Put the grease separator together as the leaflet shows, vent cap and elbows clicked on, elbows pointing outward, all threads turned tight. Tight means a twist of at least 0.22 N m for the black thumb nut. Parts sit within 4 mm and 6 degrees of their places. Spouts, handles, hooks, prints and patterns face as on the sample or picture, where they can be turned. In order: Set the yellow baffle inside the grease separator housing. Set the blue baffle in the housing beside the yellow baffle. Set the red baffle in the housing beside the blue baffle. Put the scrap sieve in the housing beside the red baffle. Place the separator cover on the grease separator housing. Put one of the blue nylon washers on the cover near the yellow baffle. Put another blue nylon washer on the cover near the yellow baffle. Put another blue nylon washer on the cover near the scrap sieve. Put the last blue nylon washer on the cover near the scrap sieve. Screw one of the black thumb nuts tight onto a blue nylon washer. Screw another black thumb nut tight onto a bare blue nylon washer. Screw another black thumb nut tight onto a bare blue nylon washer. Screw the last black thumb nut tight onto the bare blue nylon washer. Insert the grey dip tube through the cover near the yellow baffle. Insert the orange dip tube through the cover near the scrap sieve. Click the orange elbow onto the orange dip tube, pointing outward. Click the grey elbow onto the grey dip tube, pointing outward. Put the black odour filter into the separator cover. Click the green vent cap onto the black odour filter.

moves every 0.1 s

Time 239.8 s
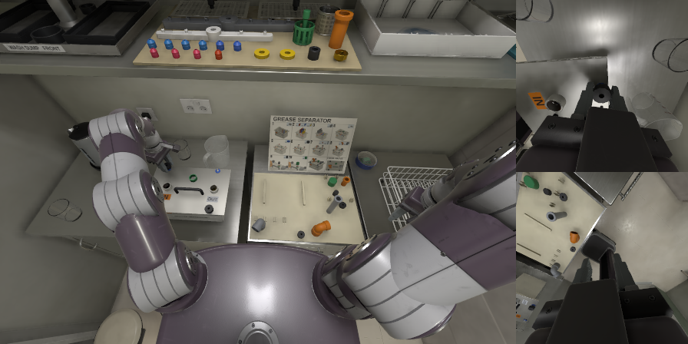C557 R601642300500600500570500428042e558540270 L399686377499600499530501596032e423585329

L501499497498557499500
L501499497498556499500
L501499497499557500500
L501499497499557500500
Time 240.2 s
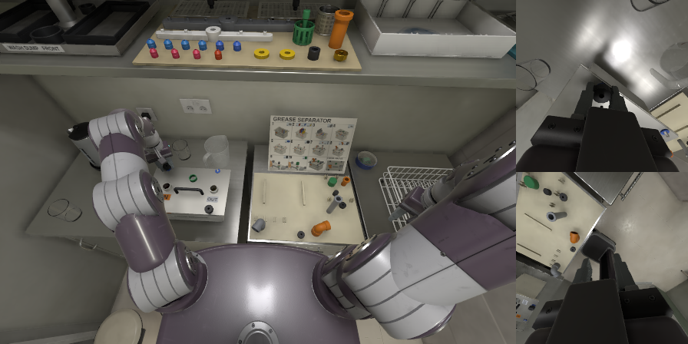C557 R601642300500600500570500428042e558540269 L399686377500600499594501533032e423585329

L501499497499557500500
L501499497499557500500
L501499498499557500500
L501499498499556499500
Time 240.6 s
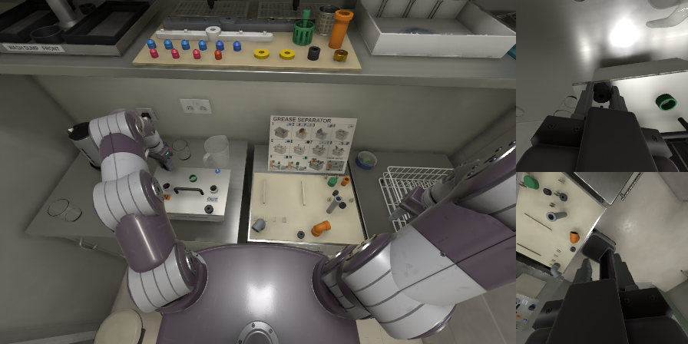C557 R600642300500600500570500428042e558540269 L399686377499600499593500463032e423585329

L501499498499557499500
L500499498499557499500
L500499498499557499500
L500499498499556499500
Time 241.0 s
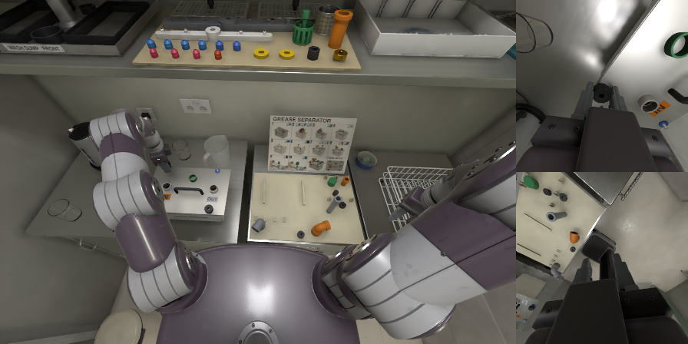C557 R600642300500600500570500428042e558540270 L398686377499600499526499404032e423585329

L501499498499556499500
L501499498499557499500
L501499498499557499500
L501499498498556499500
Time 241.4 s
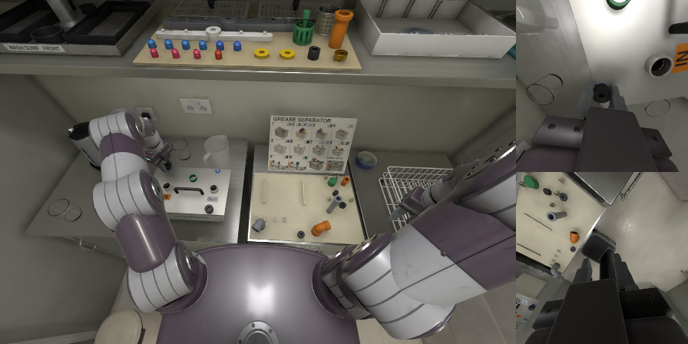C557 R601642300500600500570500428042e558540270 L399686377499600499447499415032e423585329

L501499498499553499500
L501499498499535500500
hold
hold
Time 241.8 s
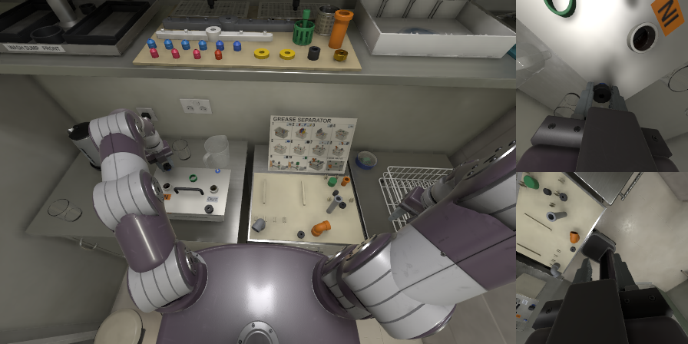C557 R601642300500600500570500428042e558540270 L399686377500600499418499443032e423585329

hold
L501499498499500500510
hold
hold
L500499500
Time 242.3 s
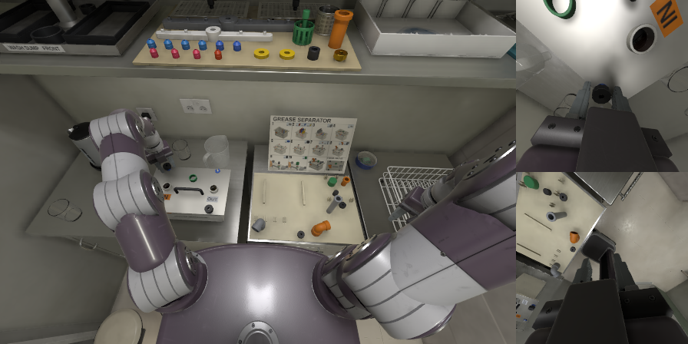C557 R600642300500600500570500428042e558540270 L399686377500600498418499443042e423585330

L500499500500487501500
L500499499500466501500
L500499499500450501500
L500499499501444501500
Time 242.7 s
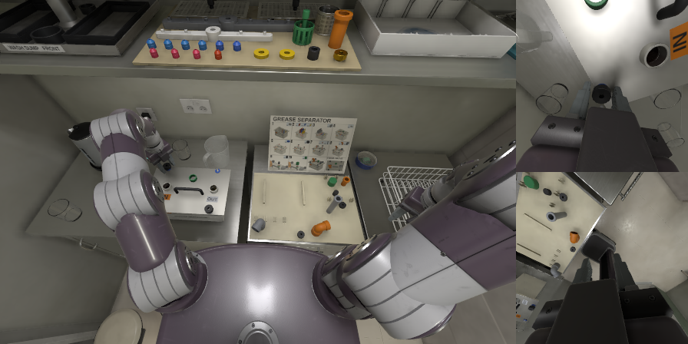C557 R600642300500600500570500428042e558540270 L399686377499600498440498420042e423586330

L500499499501443501500
L500499498500443500500
L500499498500444500500
L500499499500443501500
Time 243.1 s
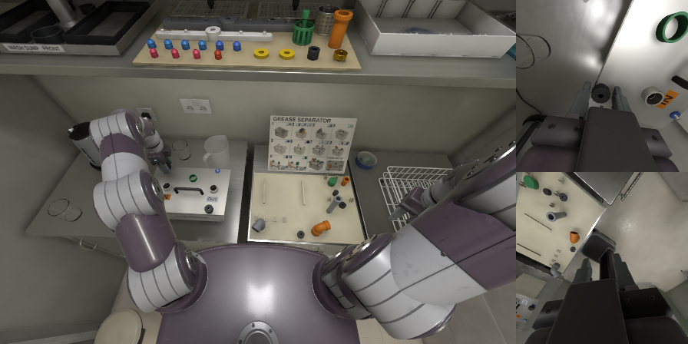C557 R600642300500600500570500428042e558540270 L398686377500600498517498402042e423586330

L500499499500443501500
L500499499500443501500
L501499499500444501500
L501499498500444501500
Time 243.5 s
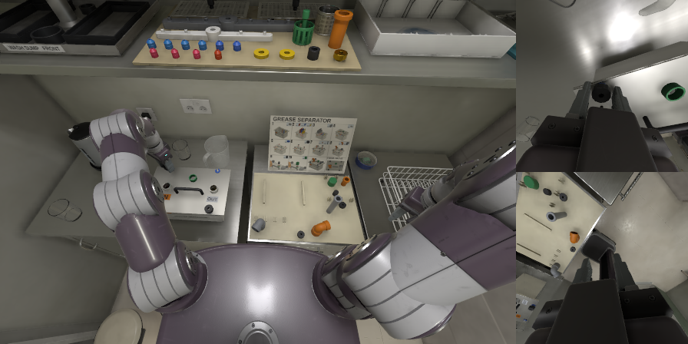C557 R600642300500600500570500428042e558540270 L399686377499600498589500455042e423586330

L501499498500444500500
L500499499501443500500
L500499499500443501500
L500499499500443501500
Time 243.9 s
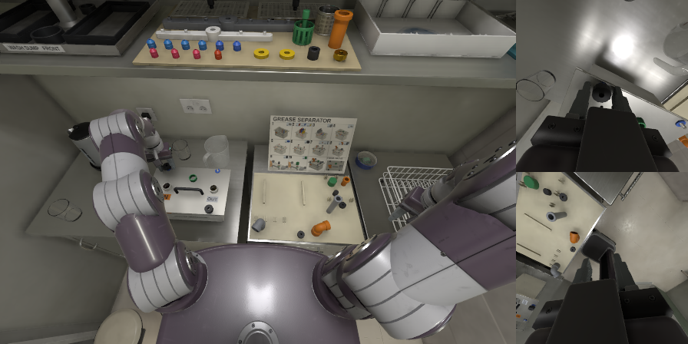C557 R600642300500600500570500428042e558540270 L399686377500600498594501535042e423585329

L501499499500444501500
L501499499500444501500
L501499499501443501500
L500499499501443501500
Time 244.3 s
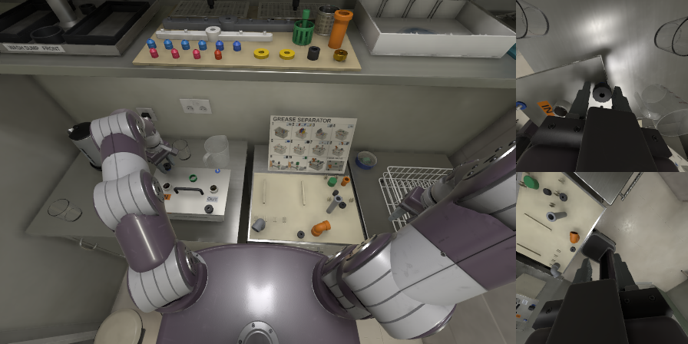C557 R600642300500600500570500428042e558540270 L399687377499600498538502592042e423585329

L500498499500444500500
L500498500500443500500
L500499500501443501500
L500500499500443501500
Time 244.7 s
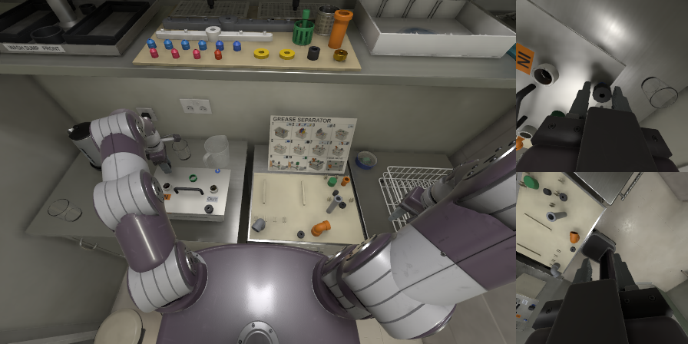C557 R600642300500600500570500428042e558540270 L399686377500600498459502591042e423586330

L500499499500443501500
L500499499500443501500
L501499499501444501500
L501499498501443501500
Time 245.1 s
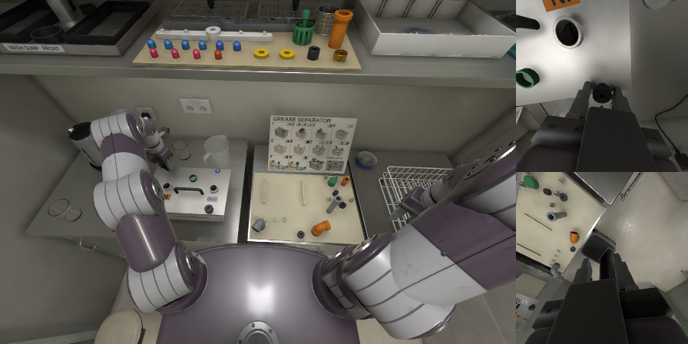C557 R600642300500600500570500428042e558540270 L399686377500600498409501541042e423586330

L500499499500455501500
L500499499500478500500
L500499499500494500500
hold
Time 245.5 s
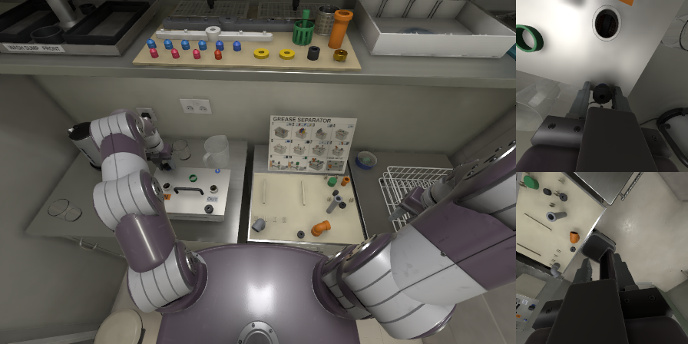C557 R600642300500600500570500428042e558540270 L399686377500600498400499491042e423586329

hold
L500499499500501500460
hold
hold
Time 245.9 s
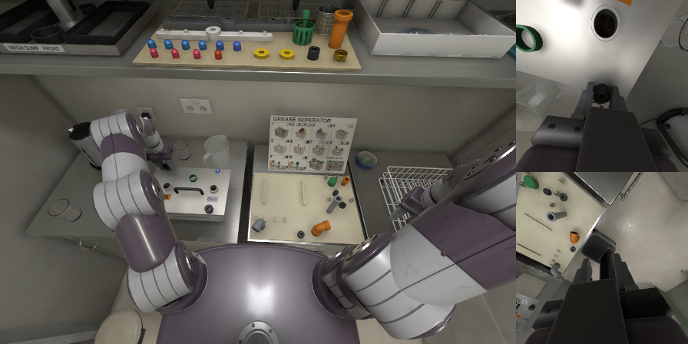C557 R600642300500600500570500428042e558540270 L398686377500600498400499492032e423586330

hold
L501499499500512500500
L501499499500534499500
L501499499500550499500
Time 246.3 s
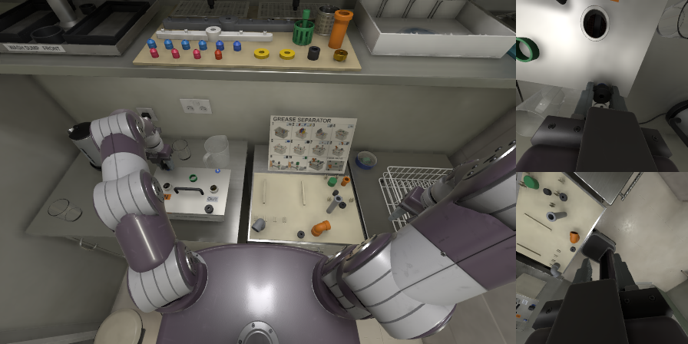C557 R600642300500600500570500428042e558540270 L399686377499600498401499513032e423586330

L501499499500556499500
L502499499500556499500
L502499499500556498500
L502499498499557498500
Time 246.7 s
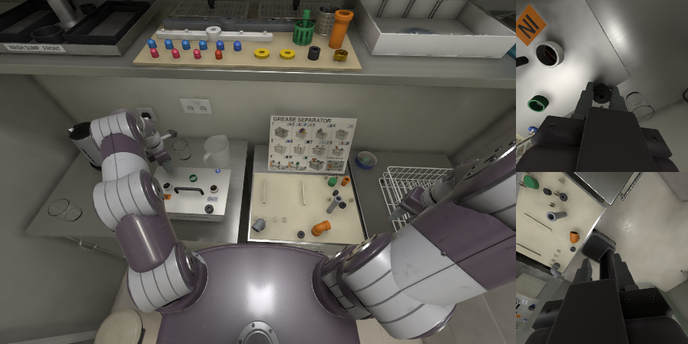C557 R601642300500600500570500428042e558540270 L399687378499600499442500581032e424585330

L502499498499557498500
L502499498499557499500
L502499498499557499500
L502499497498556499500
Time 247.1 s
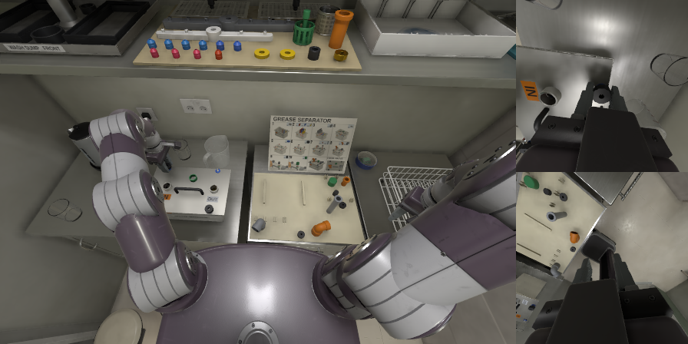C557 R601642300500600500570500428042e558540270 L398687378499600499510501599032e423585329

L502499497498556499500
L502499497498557499500
L502499497498557499500
L502499497498557500500
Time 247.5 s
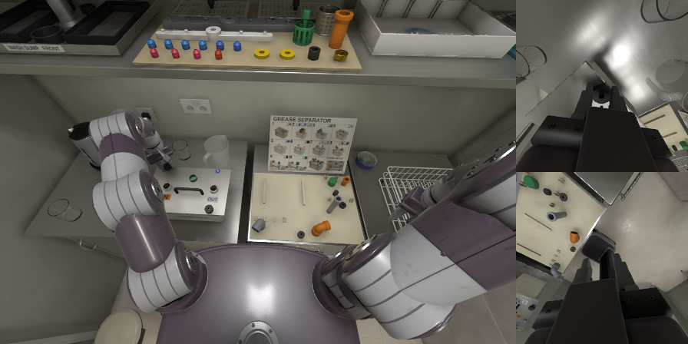C557 R601642300500600500570500428042e558540269 L399687377500600499586501552032e423585329

L501499497499557500500
L501499497499557500500
L501499497499557500500
L501499497499556500500
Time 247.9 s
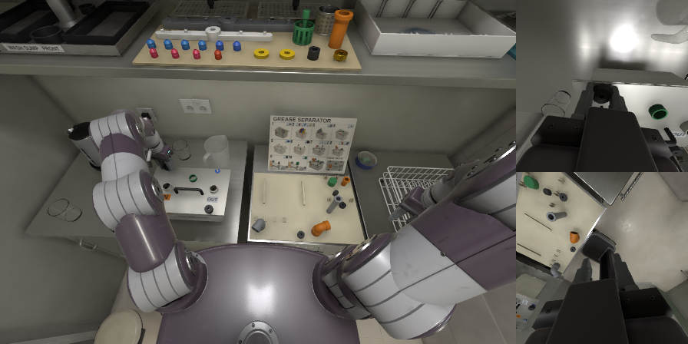C557 R600642300500600500570500428042e558540269 L398687377499600499598500482032e423585329

L501499497499556500500
L500499497499556499500
L500499497499557499500
L500499498499557499500
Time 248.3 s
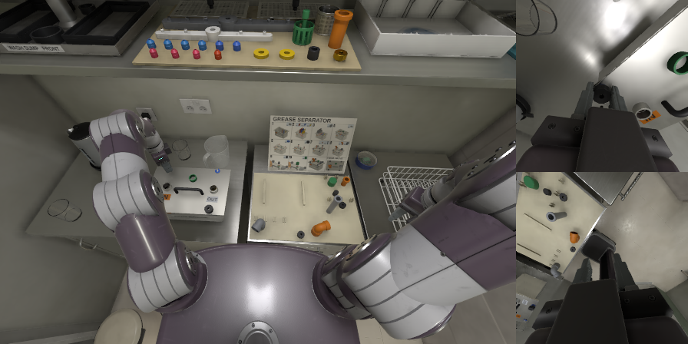C557 R600642300500600500570500428042e558540269 L398687377499600499545500411032e423586329

L500499498499557499500
L500499498499557499500
L500499498499556499500
L500499498499556500500
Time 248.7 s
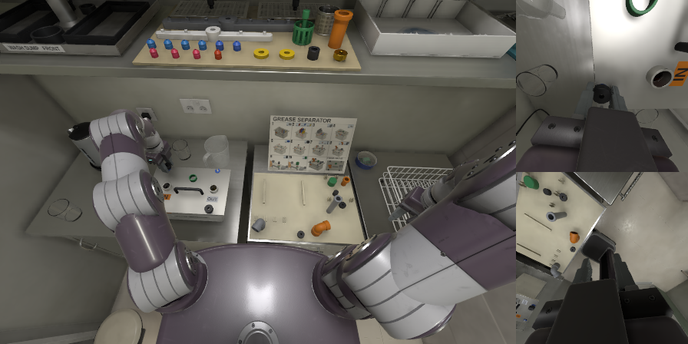C557 R600642300500600500570500428042e558540270 L399687377500600499465499406032e423586329

L500499498499557500500
L500499499499544500500
L500499499499522500500
hold
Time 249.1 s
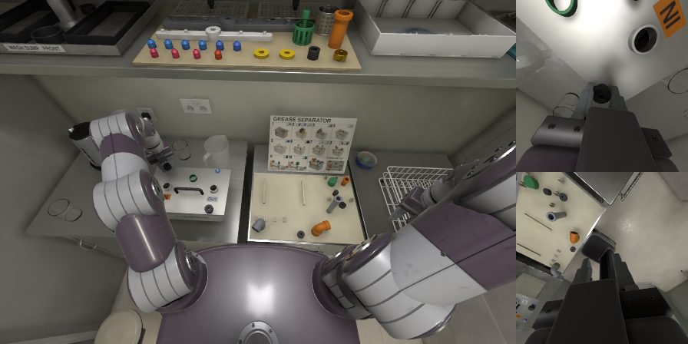C557 R600642300500600500570500428042e558540270 L399687377500600499418499442032e423586330

L500499499499501500500
hold
hold
L500499499500500501510
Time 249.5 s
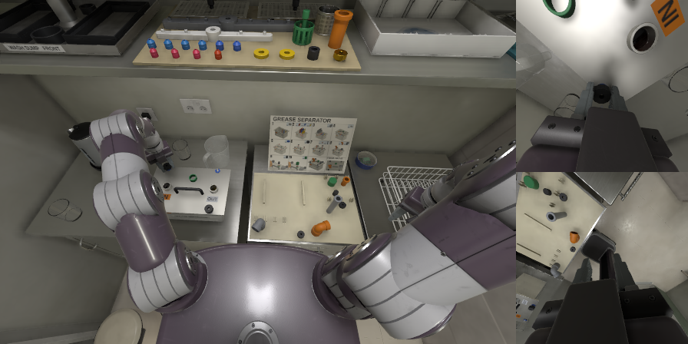C556 R600642301500600500570500428042e558540270 L399687377500600498418499443032e423586330

hold
hold
hold
L501499498500488500500
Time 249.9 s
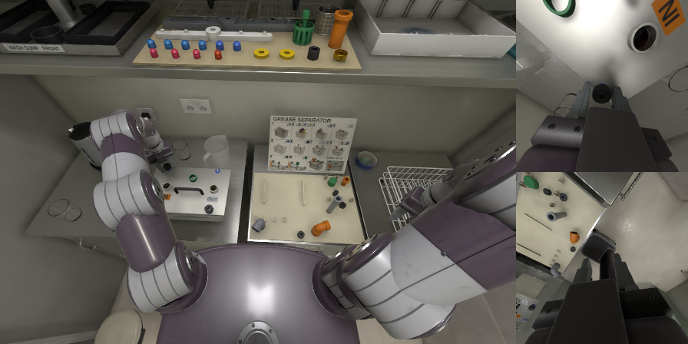C557 R600642300500600500570500428042e558540270 L399687377499600498418499443042e423586329

L500499498500467500500
L500499499500452500500
L500499499500447501500
L500499499500446501500
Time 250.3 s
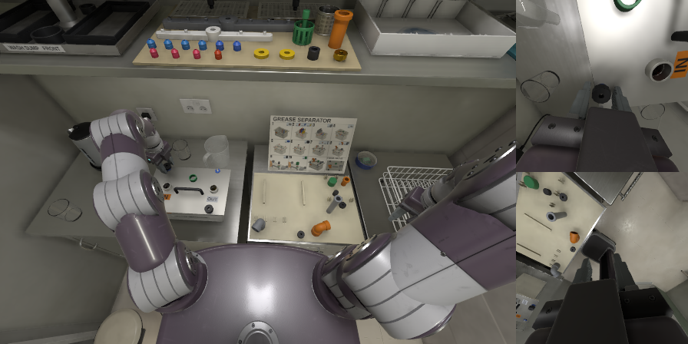C557 R600642300500600500570500428042e558540270 L399687377499600498473498404042e423586330

L501499499500446501500
L500499499500446501500
L500499498500446501500
L500499498500446500500
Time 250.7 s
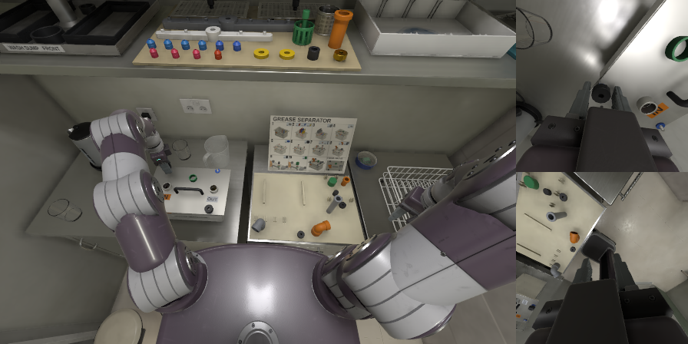C557 R600642300500600500570500428042e558540270 L398687377499600498540499408042e423586330

L501499499500446500500
L500499499500446501500
L500499499500446501500
L501499499500446501500
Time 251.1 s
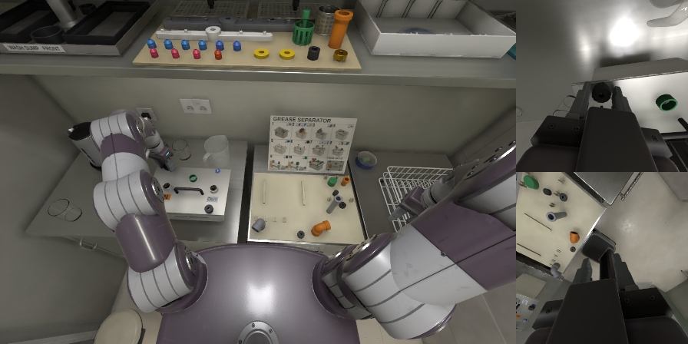C557 R600642300500600500570500428042e558540270 L398687377499600498596500473042e423586330

L501499499500446501500
L501499499501446501500
L500499499501446500500
L500499499500457500500
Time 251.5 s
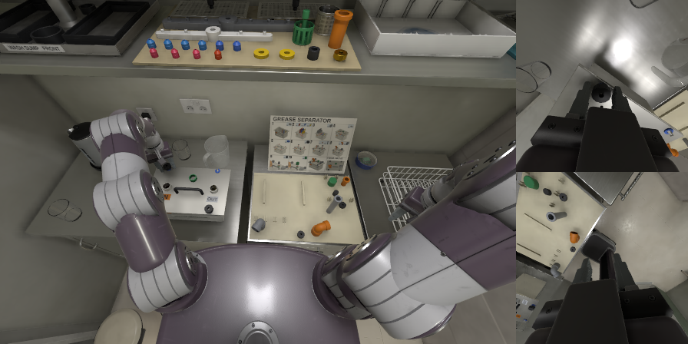C557 R600642300500600500570500428042e558540270 L399687377499600498592501540042e423586329

L500499499500478500500
hold
hold
L500499498500500500460
